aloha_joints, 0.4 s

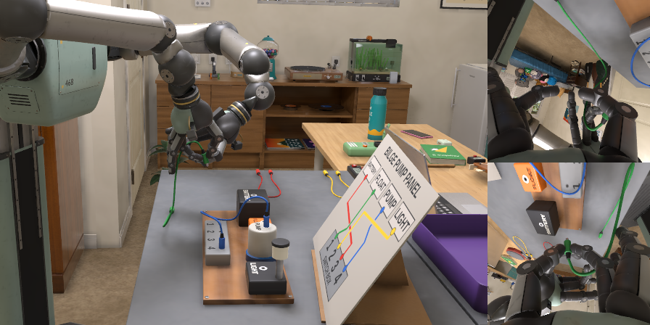R joints 116 47 -112 116 -53 18 -39, 512 -107 198, 10 43 -90, -90 -35 -26, 5, tips 0 -14 144, 23 78 145, 0 9 145, -23 78 145. L joints 95 18 -102 80 -60 56 -47, 460 -56 172, -58 -53 -61, 78 -59 -23, 26, tips 0 23 129, 23 -103 129, 0 -21 131, -23 -102 129. Torso joints 695. Base. Camera 953 -1317 551, -26 92 -28, 96 28 3
[1.658, 0.321, -1.784, 1.398, -1.044, 0.975, -0.828, 0.21, 0.000, 0.023, 0.129, 0.023, -0.103, 0.129, 0.000, -0.021, 0.131, -0.023, -0.102, 0.129, 2.032, 0.815, -1.957, 2.025, -0.928, 0.306, -0.689, 0.04, 0.000, -0.014, 0.144, 0.023, 0.078, 0.145, 0.000, 0.009, 0.145, -0.023, 0.078, 0.145, 0.695, 0.000, 0.000, 0.000]

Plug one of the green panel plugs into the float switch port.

[1.632, 0.426, -1.674, 1.653, -1.080, 0.655, -0.470, 0.21, 0.000, 0.023, 0.129, 0.023, -0.103, 0.129, 0.000, -0.021, 0.131, -0.023, -0.102, 0.129, 1.913, 0.604, -1.987, 1.611, -0.958, 0.408, -0.587, 0.00, 0.000, 0.015, 0.126, 0.023, 0.078, 0.145, 0.000, -0.032, 0.113, -0.023, 0.078, 0.145, 0.695, 0.000, 0.000, 0.000]
